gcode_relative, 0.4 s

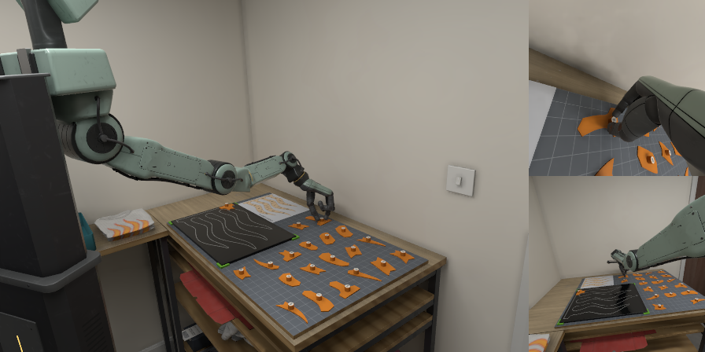R 784 -346 34, -14 -11 -98, 48 -88 3, 5, tips 20 39 149, 21 72 150, 7 53 90, -13 48 80. Base. Camera -531 -688 628, 88 38 -29, 38 -92 -7

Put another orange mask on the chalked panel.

G91 G1 X0.0 Y0.3 Z8.0 A0.0 B0.0 C0.0 S0.0
M100 (thumb) -0.2 3.2 -1.0
M100 (index) 0.7 -2.8 -0.2
M100 (middle) 0.5 0.3 -5.4
M100 (ring) 0.0 0.1 -5.1
